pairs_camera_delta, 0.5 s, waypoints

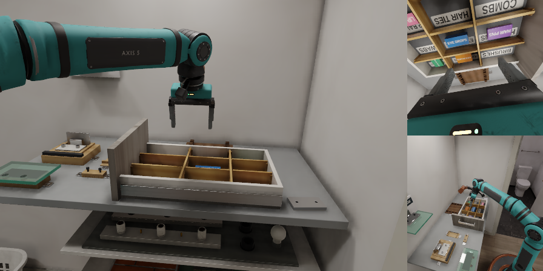R -36 -36 776, -2 84 55, -100 -4 2, 100. Base. Camera 398, 3 -95 -32

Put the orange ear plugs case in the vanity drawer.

position x=-57 y=-15 z=-69 rotation rx=+13.8 ry=-2.0 rz=-0.6 grip=+10 | base forward=+0 left=+0 turn_left=+0.0
